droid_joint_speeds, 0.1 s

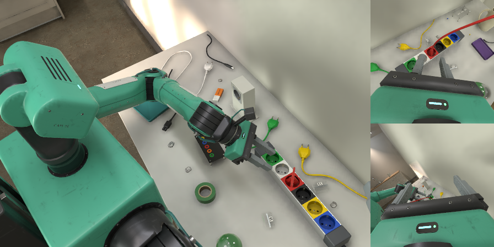R joints 4 48 46 117 -64 76 -12, 452 -451 360, 65 76 -7, 71 -63 -30, 110. L joints 60 14 -73 122 -142 74 39, 459 -149 134, 40 -64 -66, -85 -53 0, 40. Torso joints 570. Camera 62 -488 944, 30 57 -76, 76 -63 -17

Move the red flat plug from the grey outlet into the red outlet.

[0.00, 0.00, 0.00, 0.00, 0.00, 0.00, 0.00, 0.00, 0.02, 0.02, 0.03, 0.07, 0.04, 0.06, 0.03, 0.64, 0.000]
